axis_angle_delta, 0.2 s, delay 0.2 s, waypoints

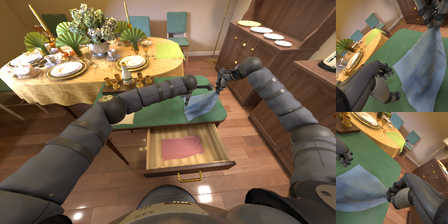R 622 -360 928, 0 0 -100, 100 4 0, 0, tips 15 38 123, 22 50 126, 3 44 124, -13 47 122, -27 49 109. L 609 -168 872, 0 0 -100, -98 17 0, 53, tips 15 -14 125, 21 -82 125, 4 -83 125, -12 -80 122, -28 -81 109. Base. Head -6 50. Camera 127 -8 1349, 64 -7 -77, -11 -99 0

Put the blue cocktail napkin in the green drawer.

right position: 0.0 0.0 0.0; rotation: -0.45 0.57 0.69 0.9; thumb: 0.3 2.6 -1.2; index: -0.4 -1.8 -0.8; middle: 0.2 -0.3 -0.2; ring: 0.0 0.1 0.0; little: 0.0 0.0 0.0
left position: -0.2 -3.0 -2.0; rotation: 0.02 -0.11 -0.99 0.9; gripper: 4.1; thumb: 0.0 -0.5 0.0; index: 0.0 0.6 0.0; middle: 0.0 0.5 0.0; ring: 0.0 0.5 0.0; little: 0.0 0.4 0.0
base: 0.0 0.0 0.0
head: -0.1 0.0
